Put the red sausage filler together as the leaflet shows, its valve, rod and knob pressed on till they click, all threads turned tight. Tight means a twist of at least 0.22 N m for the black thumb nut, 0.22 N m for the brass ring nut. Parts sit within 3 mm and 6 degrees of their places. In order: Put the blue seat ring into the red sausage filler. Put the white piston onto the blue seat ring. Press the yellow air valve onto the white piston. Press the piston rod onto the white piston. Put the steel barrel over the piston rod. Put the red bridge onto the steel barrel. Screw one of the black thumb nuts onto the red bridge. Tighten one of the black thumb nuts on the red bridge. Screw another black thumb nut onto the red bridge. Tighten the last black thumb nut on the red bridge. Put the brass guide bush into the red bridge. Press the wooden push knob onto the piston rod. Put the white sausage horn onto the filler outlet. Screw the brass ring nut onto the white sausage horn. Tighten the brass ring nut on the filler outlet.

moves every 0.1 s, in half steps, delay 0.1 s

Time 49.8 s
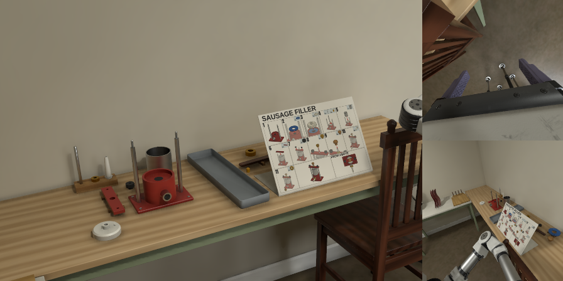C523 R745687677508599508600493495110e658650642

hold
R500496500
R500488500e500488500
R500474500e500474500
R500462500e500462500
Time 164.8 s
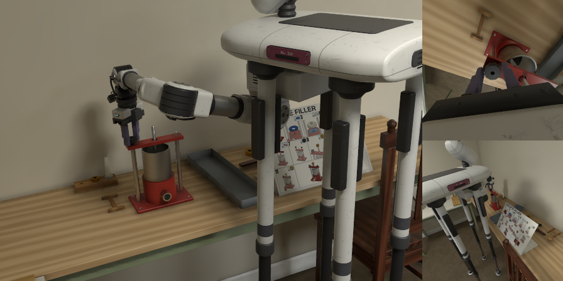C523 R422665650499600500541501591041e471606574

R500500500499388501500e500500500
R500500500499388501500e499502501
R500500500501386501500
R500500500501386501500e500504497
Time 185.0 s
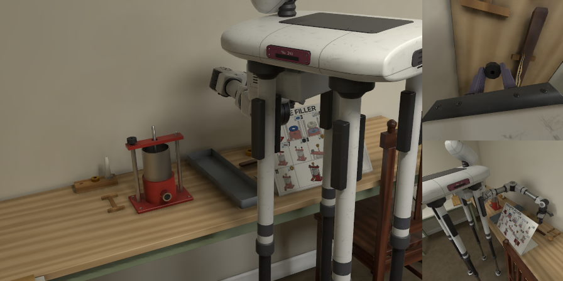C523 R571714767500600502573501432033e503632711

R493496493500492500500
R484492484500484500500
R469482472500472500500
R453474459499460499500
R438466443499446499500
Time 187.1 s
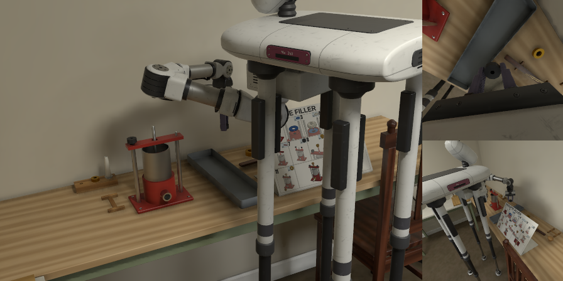C523 R503677705500600501521499598033e452608627

R412454424499424499500
R415452424500424500500
R414454422499424501500
R415454424497426500500e551480401
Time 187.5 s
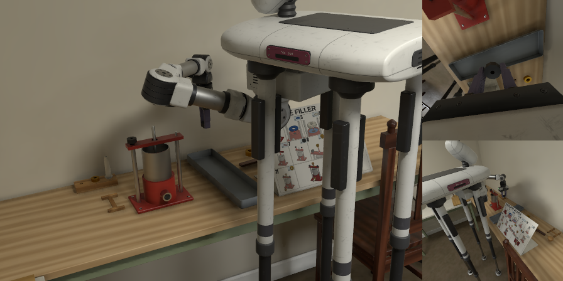C523 R483667688500600501461499592033e458604600

R418456427497428500500e551484412
R425462434499436501500
R436472442500448500500
R456490462500464500500
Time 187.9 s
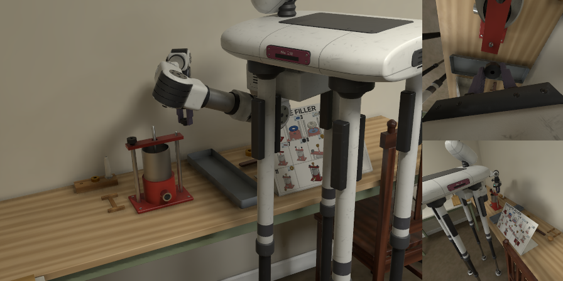C523 R466658672500600500421500561033e468600582

R475510477499476501500
R489520492499488501500
R497520497
R501512501
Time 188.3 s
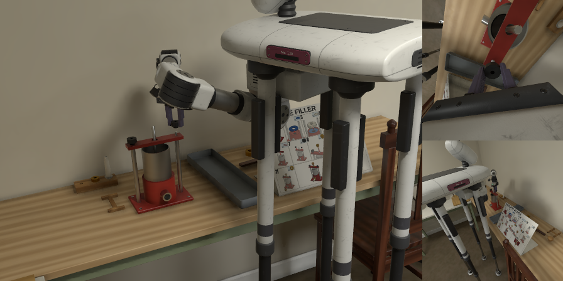C523 R460658667499600500410499545033e472599577

hold
hold
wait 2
R499502501
R499504501
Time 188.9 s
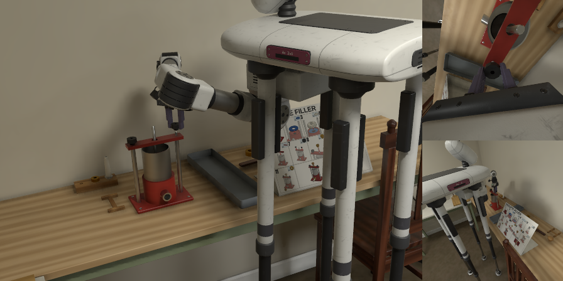C523 R460660667499600500411499545033e472600577

R499508501
R500510500
R500510500
R500510500
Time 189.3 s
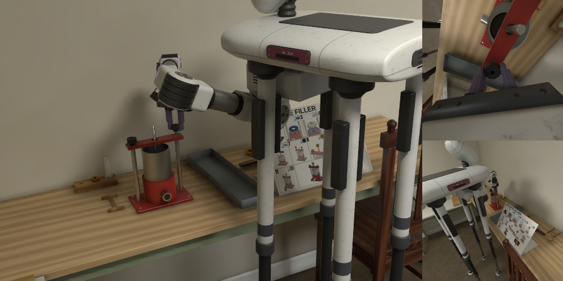C523 R459661667499600500411499545033e471600577

R500510500
R500510500
R500510500
R500508500
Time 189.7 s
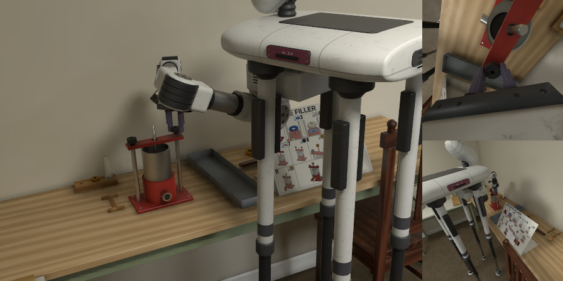C523 R459664667499600500410499545033e471601577

R500500500
hold
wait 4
R501500501500506500500
R501500501500544500500
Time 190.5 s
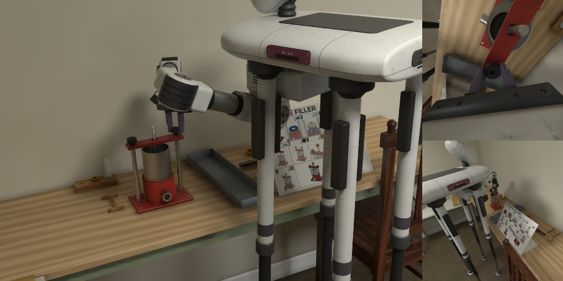C523 R459664667499600500410499545033e471601577

R501500501500584500500
R501500501501608501500
R500500503500612500500
R500500503500614500500e479552501
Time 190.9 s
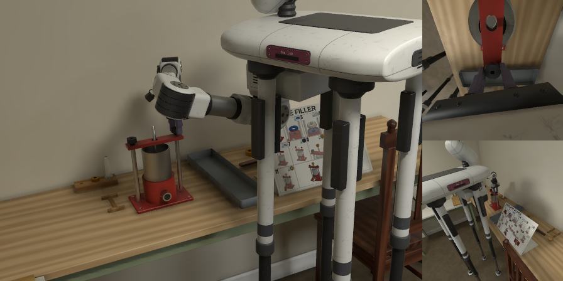C523 R459664667499600500450500586033e469607576

R500500503501612499500
R500500503501612499500
R500500503501614499500
R500500503501614499500
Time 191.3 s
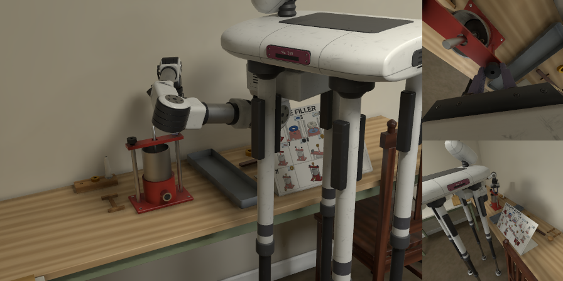C523 R459664666499600500516500599033e465616577

R500500503501614499500e497508503
R500500503501612499500
R501500504501612499500e503490500
R501500504501614499500
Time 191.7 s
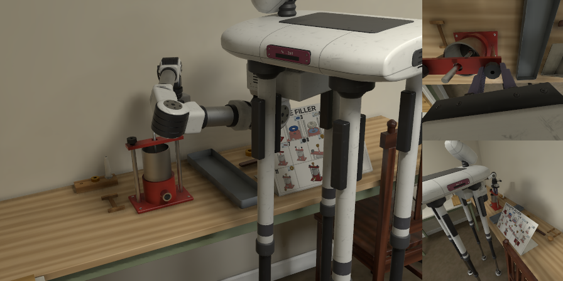C523 R459664666499600500587501550033e464620577

R501500504501614499500e497506506
R501500504499612499500e499496501
R501500504499612499500
R501500504500614497500e499496504
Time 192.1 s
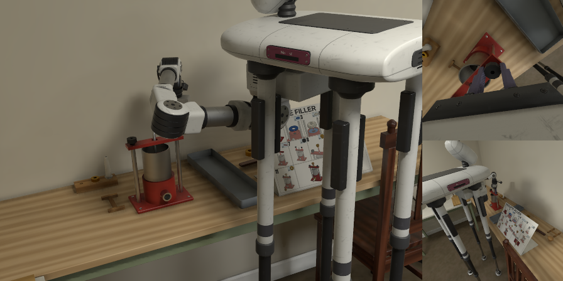C523 R459664666499600500599501483033e464620577

R501500504501614499500e500498503
R501500504501612499500e500500500
R501500504500612497500e500494503
R501500504499614499500
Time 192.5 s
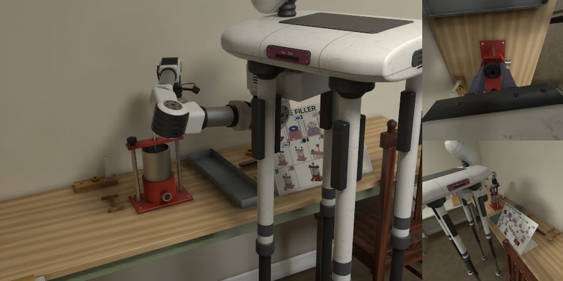C523 R459664666499600500549501413033e464620577

R503500503500614500500e499502501
R503500503499614499500e499496501
R503500503499612499500
R503500503500612500500e500496503
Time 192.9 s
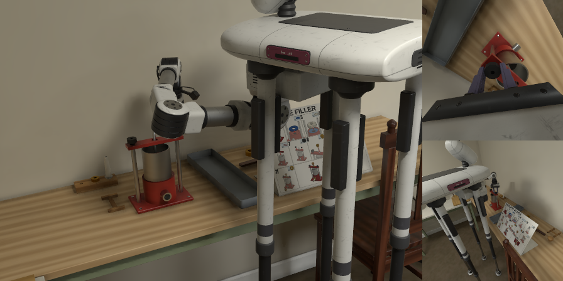C523 R459664667499600501472500404033e464620577

R503500503500614500500e500496503
R503500503499614499500
R503500503500606500500
R503500503500570500500
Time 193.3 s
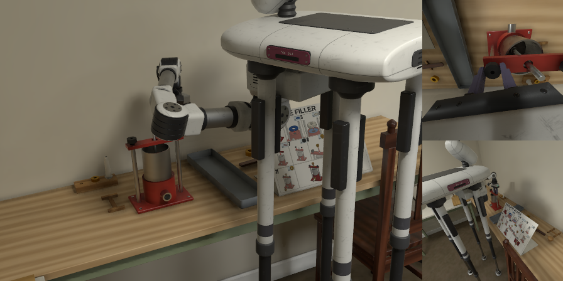C523 R459664667499600501417500444033e464622577

hold
hold
hold
R500500500
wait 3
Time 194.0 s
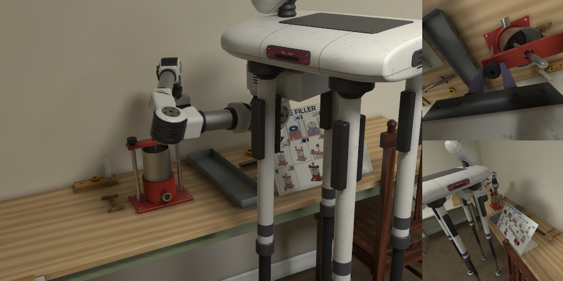C523 R459664667499600501404499471033e463625578

R501500501500500500510
R501500501500500500507
hold
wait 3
R499500499500484500500
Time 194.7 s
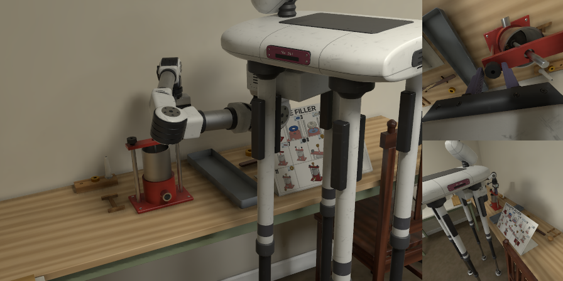C523 R459664667499600501404500472040e463625578

R500500500500442500500
R501500501500406500500
R501500501500390500500
R500500500500386500500
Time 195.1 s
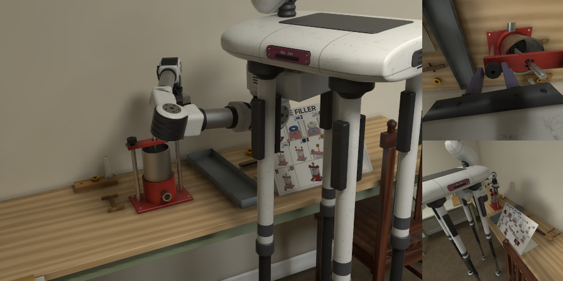C523 R459664667499600501420500440040e464622577

R499500499500386500500e516454496
R500500500500386500500
R500500500500386500500
R500498500500386500500
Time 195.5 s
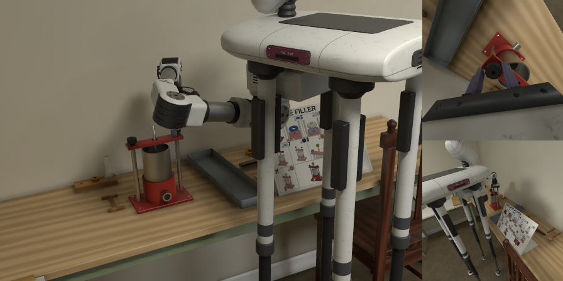C523 R459664667499600500478500402040e466613577

R499500499500386500500
R500500500501386499500e508484497
R500500500500386500500e503496497
R500500500500386500500e497508500
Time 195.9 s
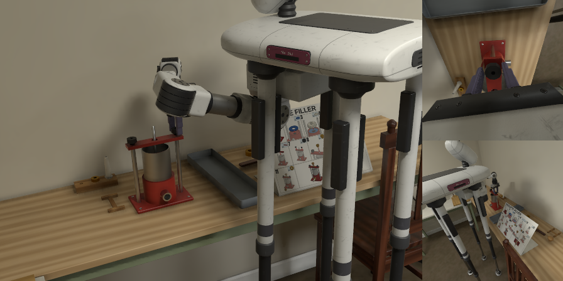C523 R459664667499600500564501423040e469605577

R500500500500388500500e500500500
R501500501500388500500e497506497
R500500500500386500500e501498499
R500500500500386500500e499506499
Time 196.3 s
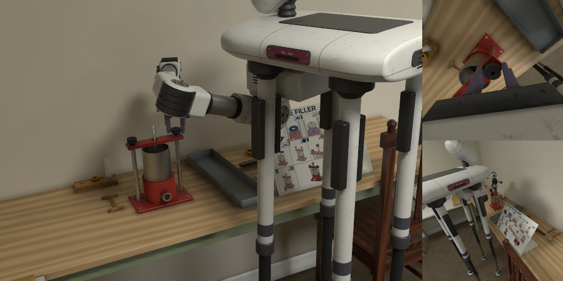C523 R459664667499600500600501492040e469606577

R500500500500386500500e504492499
R500500500500386500500e500500500
R500500500499386501500e501494501
R500500500500386500500e499506499
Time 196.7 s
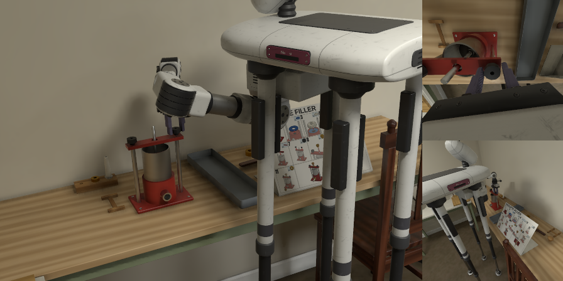C523 R459664667500600500574500567040e469605577

R500500500500386500500e503496500
R500500500500386500500e497506500
R500500500499386501500e500496500
R500500500500388500500e497508500
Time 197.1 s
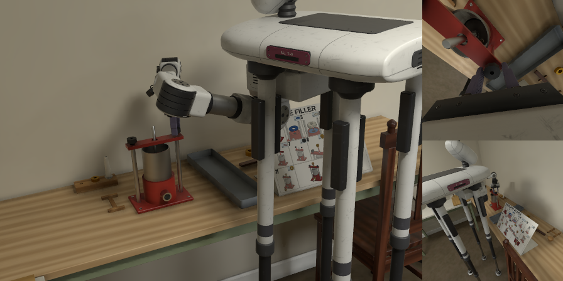C523 R459664667499600500502500600040e469605577

R500500500500388500500e503496500
R500500500500386500500e500498500
R500500500500386500500e501494501
R500500500500402500500
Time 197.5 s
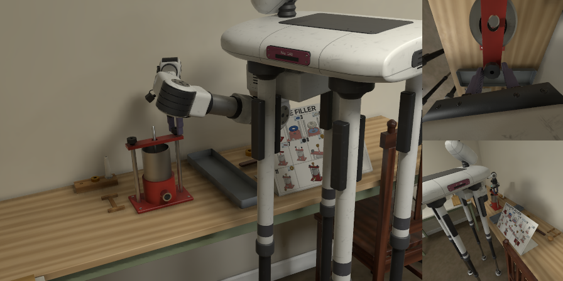C523 R459664667499600500437499578040e469605577

R500500500500444500500
hold
hold
R500500500500500500480
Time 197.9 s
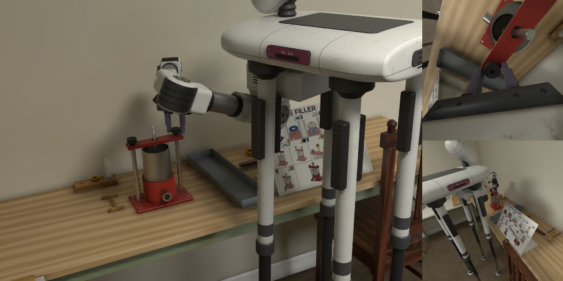C523 R459664667499600500406499533040e470603577

hold
hold
hold
hold
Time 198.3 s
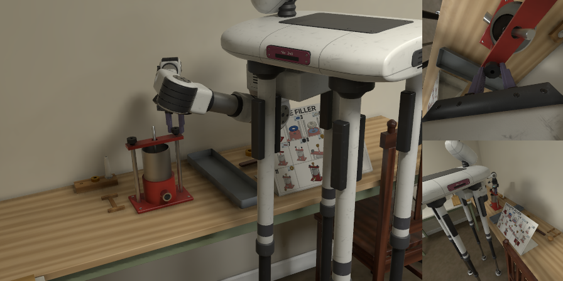C523 R459664667499600500406499533032e470603577

hold
R500500500500518500500
R500500500500560500500e487532499
R500500500500598500500
R500500500500614500500
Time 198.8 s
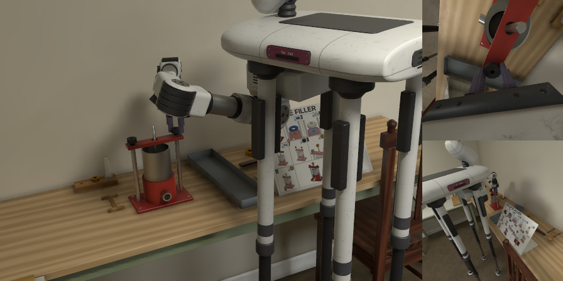C523 R459664667499600500413499549032e469605577

R500500500500616500500
R499500501500616500500
R499500501500616500500e482550507
R497500503500616500500
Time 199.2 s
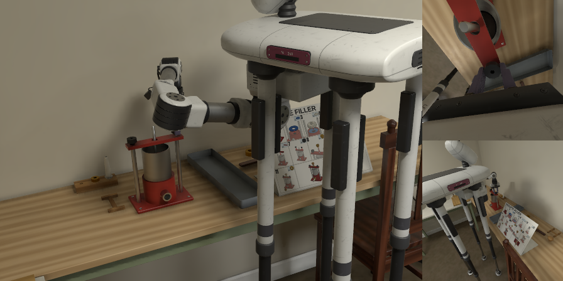C523 R460664667499600500486500599032e466615576

R497500503500616500500e493516504
R497500503500616500500e497500506
R499500504500614500500e497504500
R499500504500616500500e499498501
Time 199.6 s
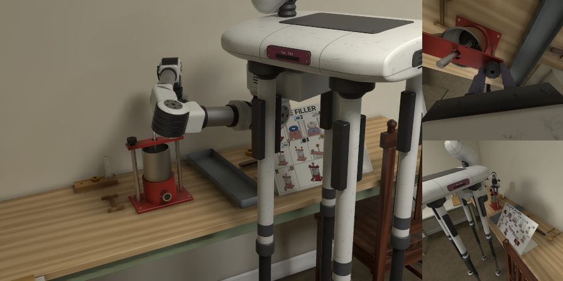C523 R460664666499600500563500578032e464620577

R499500504500616500500
R500500506500616500500e500492503
R500500506501616499500e500496503
R500500506501616499500e497504503
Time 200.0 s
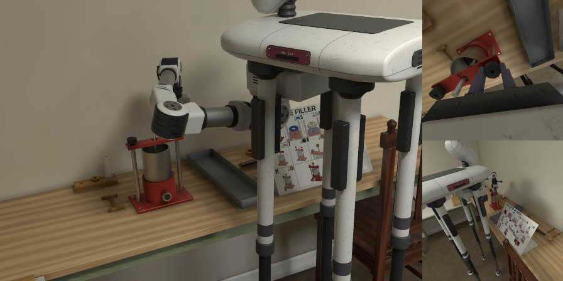C523 R459664666499600500600501507032e464621577

R501500507501616499500e499498501
R501500507501616499500
R503500506501616499500e501492501
R503500506501618499500e500500500
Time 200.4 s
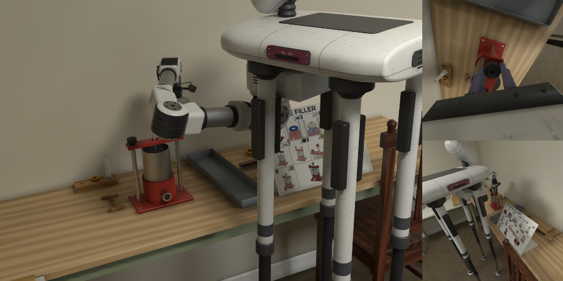C523 R459664666499600500573501432032e464621577

R503500506500618497500e497504500
R504500504500616497500e499500501
R504500504500616497500
R504500504499616499500e500490500
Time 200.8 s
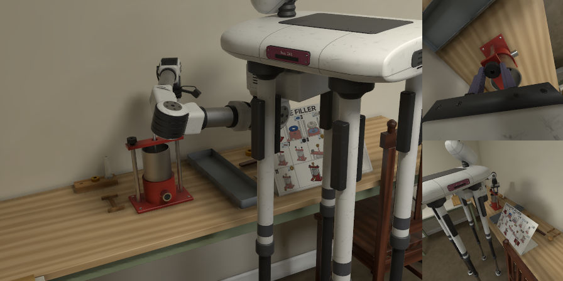C523 R459664666499600500510500400032e464621577

R506500503499616499500e499496501
R506500503500616500500
R504500501499618499500
R504500501499616499500e489534506
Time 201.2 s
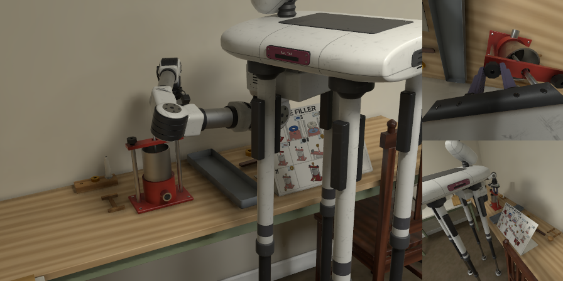C523 R459664667499600500426499432032e464622577

R504500501500598500500
R503500500500558500500
hold
hold
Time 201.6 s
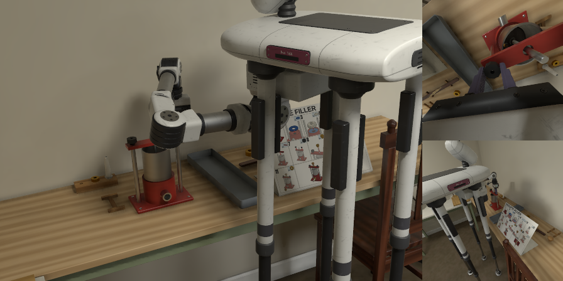C523 R459664667499600500402499482032e462628579

hold
R503500500500500500510
R503500500500500500508
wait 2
R500500500
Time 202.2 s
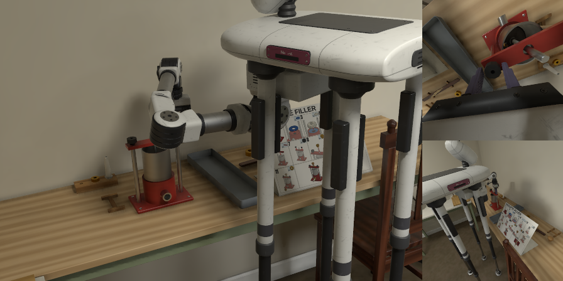C523 R459664667499600500401499483042e462628579

hold
R500500500500482500500
R500500500500440500500
R500500500500404500500
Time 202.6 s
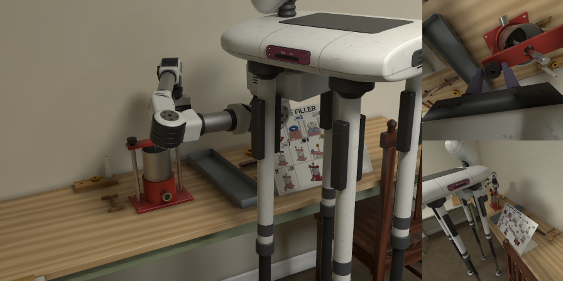C523 R459664667499600500404499474040e462628579

R500500500500390500500
R500500500500388500500
R500500500500386500500e513456496
R500500500501386499500
